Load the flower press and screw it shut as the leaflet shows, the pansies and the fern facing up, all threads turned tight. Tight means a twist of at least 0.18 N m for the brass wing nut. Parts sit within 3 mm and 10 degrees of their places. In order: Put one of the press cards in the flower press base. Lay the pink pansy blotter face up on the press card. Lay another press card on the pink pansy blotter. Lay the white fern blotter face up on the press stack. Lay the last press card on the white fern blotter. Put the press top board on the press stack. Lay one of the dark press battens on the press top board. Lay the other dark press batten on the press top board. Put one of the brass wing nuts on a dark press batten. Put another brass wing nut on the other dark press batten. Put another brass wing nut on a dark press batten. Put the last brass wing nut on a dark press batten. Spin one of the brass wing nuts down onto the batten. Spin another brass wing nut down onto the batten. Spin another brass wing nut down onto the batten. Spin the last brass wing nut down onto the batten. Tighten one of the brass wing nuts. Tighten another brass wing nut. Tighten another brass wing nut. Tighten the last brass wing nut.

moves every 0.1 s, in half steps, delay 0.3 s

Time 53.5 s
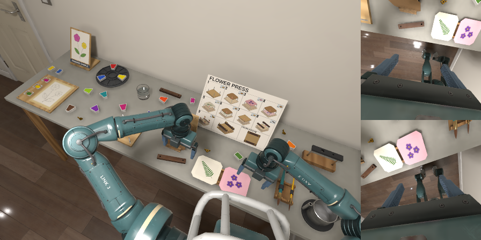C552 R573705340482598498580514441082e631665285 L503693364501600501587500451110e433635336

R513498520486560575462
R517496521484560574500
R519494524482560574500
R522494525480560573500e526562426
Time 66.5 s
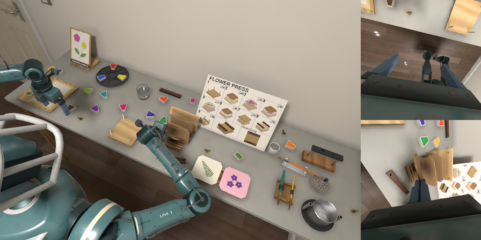C552 R482721401531571563530429564003e517700316 L370692413500600501589500455110e301635382

R392514523538500483500
R398514533528500487500
R406516541519500491500e416526565
R412520549510500494500e418516557
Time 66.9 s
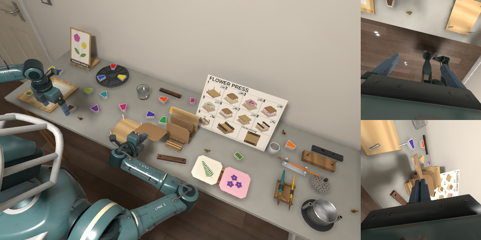C552 R459724403540539583517408535003e503713330 L370692413500600501589500455110e301635382

R426520551504500499500e425510546
R443516543
R466510528500498500500
R484504512
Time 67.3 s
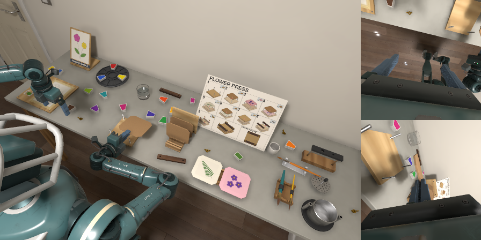C552 R439728412543526587511403524003e485717342 L370692413500600501589500455110e301635382

hold
hold
hold
hold
